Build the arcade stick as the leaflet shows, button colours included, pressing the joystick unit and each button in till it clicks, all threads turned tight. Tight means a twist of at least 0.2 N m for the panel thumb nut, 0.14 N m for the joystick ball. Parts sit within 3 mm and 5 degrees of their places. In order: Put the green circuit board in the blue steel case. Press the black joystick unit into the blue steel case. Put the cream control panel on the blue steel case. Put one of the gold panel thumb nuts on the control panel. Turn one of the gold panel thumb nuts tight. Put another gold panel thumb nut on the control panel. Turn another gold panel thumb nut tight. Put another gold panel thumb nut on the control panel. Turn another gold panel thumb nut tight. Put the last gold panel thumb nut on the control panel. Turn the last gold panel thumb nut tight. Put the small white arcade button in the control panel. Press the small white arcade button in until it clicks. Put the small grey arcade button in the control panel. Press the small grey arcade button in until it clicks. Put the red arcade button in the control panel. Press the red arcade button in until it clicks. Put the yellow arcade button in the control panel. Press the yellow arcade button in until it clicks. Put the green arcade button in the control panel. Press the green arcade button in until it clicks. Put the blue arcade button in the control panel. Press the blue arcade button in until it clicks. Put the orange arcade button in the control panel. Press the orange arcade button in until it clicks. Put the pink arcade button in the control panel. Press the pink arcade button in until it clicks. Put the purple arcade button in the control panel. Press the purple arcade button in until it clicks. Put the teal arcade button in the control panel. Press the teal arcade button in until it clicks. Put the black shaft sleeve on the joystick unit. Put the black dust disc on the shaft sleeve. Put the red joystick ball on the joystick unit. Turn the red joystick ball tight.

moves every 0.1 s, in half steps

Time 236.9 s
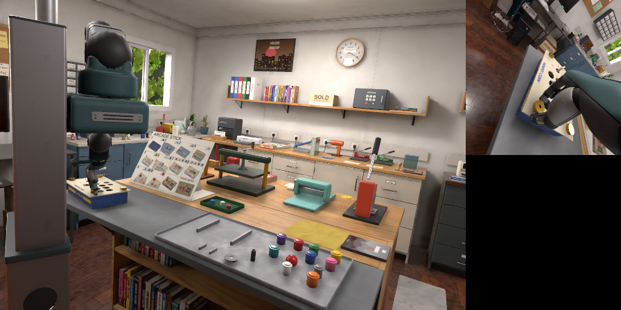C509 R376592536510599508440499580016t516526625i516569625m507545563e385452523

Rt499499500i499500500m500499508
Rm500499507
Rm500500506
R499500502496510505500m500499503
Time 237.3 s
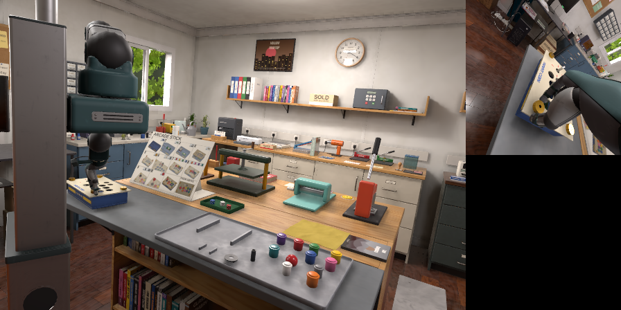C509 R376592536510599508440499580017t515524625i515570625m507543571e385452523

R501500504492520512500m499500502
R503500505492524514500m499501501
R503502503492524514500m500501501
R502506501495514509500
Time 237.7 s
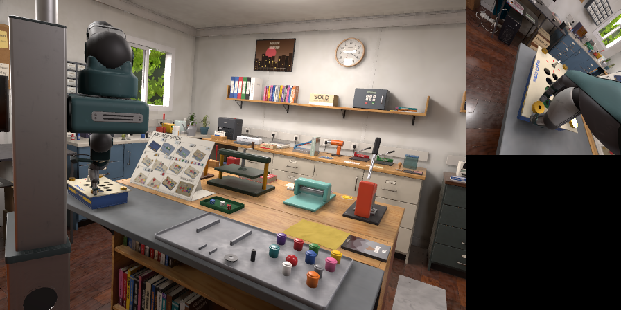C509 R376592536501600501455500589017t515524625i515570625m506543573e386452524

R501510498m500500501
R500506500500500500500
hold
hold
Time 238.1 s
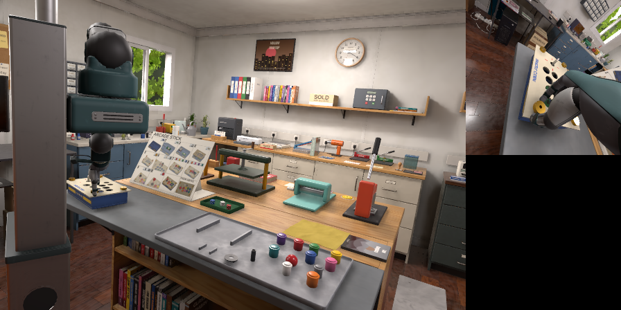C509 R376593537499600501456499590017t515524625i515569625m506543574e386453524

R487496488498494499500
R475486478498490499500
R488486471
R506494473
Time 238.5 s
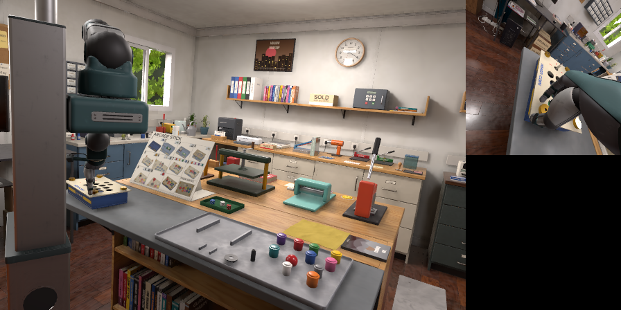C509 R373591533500600500453500588017t515524625i515569625m506543574e383451522

R518500497500504500500
R520500523500508500500
R530502517500510500500
R538500507500510500500i499497500
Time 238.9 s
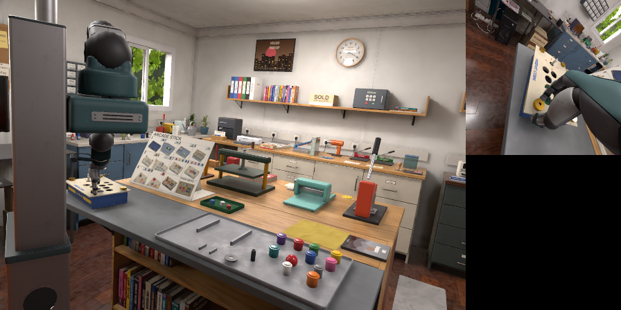C509 R378591534500600501457499590019t515524625i515574626m506543574e386452524

R517500528500508500500
R486500554500502500500i500494499
R474500530500496500500
R476500489500492500500i500500499
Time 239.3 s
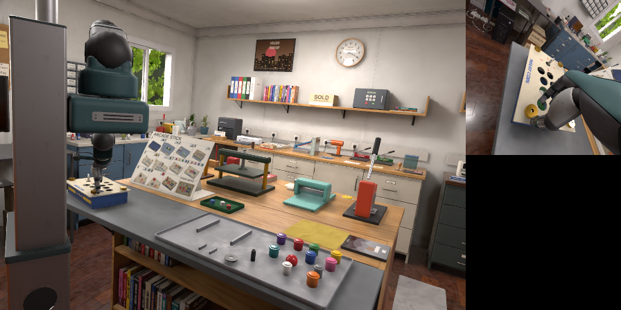C509 R376591540500600500458500591020t511521625i515568625m506543574e388451524

R469500484500490500500i500501500
R466498494500490500500t506505499
R487498473t506507499
R516500448t505509499
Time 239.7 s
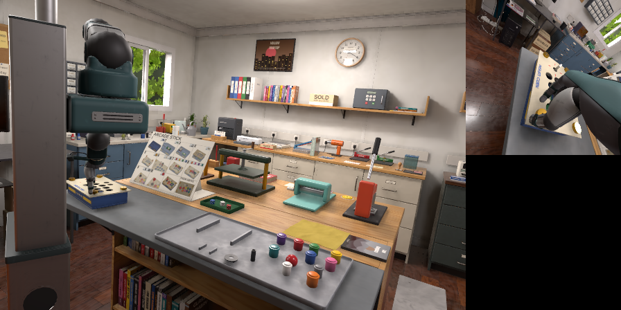C509 R372591536500600500453500588019t516522624i515569625m506543574e383451522

R526500470500504500500t501504499
R524500509500508500500t499500500
R531502516500510500500
R538500507500510500500t498498501i499497500
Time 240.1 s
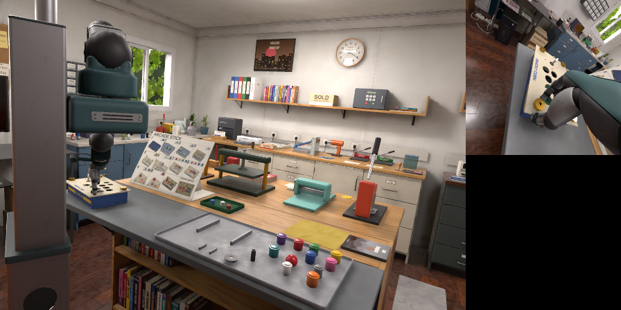C509 R378591534500600500458500591018t516526624i515574626m506543574e386452524

R517500528
R486500552i499493499
R474500530500498500500i500497499
R476500491500494500500i500499500
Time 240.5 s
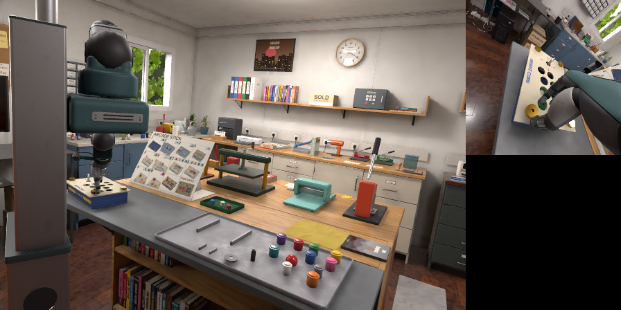C509 R376591540500600500458500591020t511521625i515568625m506543574e388451524

R470500487500490500500t503504499i500501500
R466500494500490500500t505505499
R486498471t506507499
R514498448t505510499
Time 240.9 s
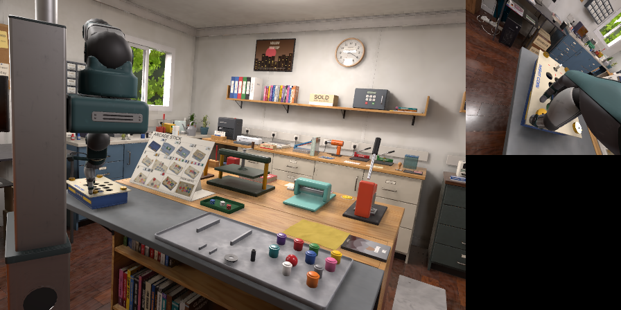C509 R372591534500600500453500588017t516524624i515569625m506543574e383451522

R526500470500502500500t502505499
R526500510500508500500t499500500
R533502516500510500500
R538502507500510500500t498498501
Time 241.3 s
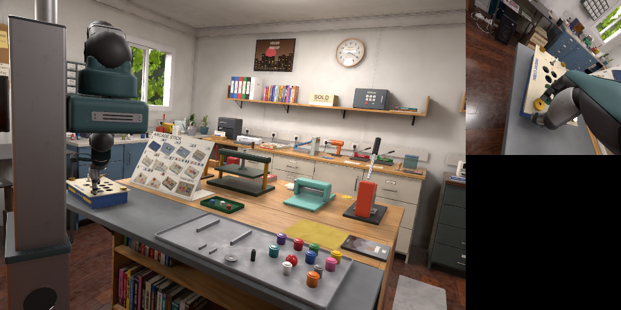C509 R378591534500600500458500591018t516526624i515573626m506543574e386452524

R515500527500506500500i500496500
R486500552i500494499
R475500528500496500500i500497500
R476500491500492500500i500499500
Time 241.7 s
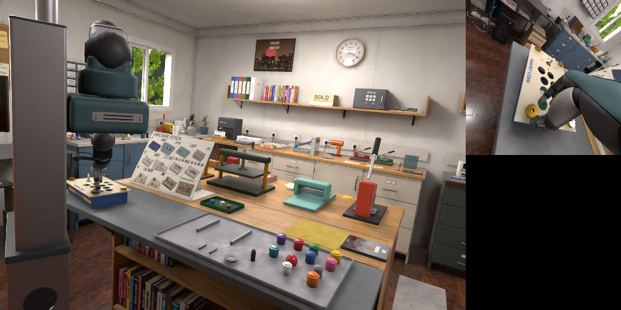C509 R376591540500600500458500591020t512521625i515569625m506543574e388451524

R470500487500490500500t503504499i500501500
R466500494500492500500t505505499
R486498471500494500500t506507499
R514498448t505510499
